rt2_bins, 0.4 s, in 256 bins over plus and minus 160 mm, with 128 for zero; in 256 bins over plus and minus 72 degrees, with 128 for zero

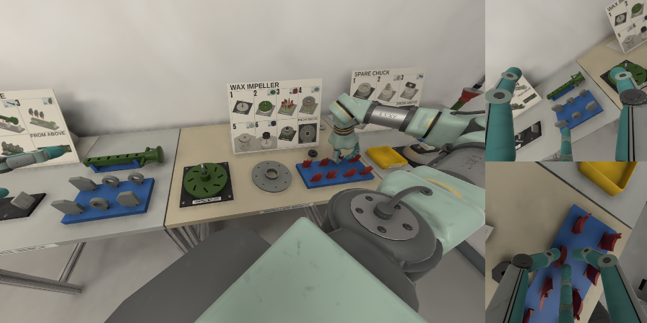R 194 -669 60, -20 -35 -92, -87 49 0, 22, tips 0 -19 147, 17 10 147, -16 10 147. L 465 123 349, 73 -56 -40, -61 -79 0, 142, tips 0 82 147, 71 -41 147, -71 -41 147. Base. Head -40 46. Camera 85 -53 519, 54 -44 -72, -64 -77 0

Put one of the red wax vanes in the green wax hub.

0 128 129 124 128 128 128 215 128 128 128 128 128 128 128 128 128 128 128 128 128 128 128 0 128 128 128 128 128 128 128 128 128 128 128 128 128 128
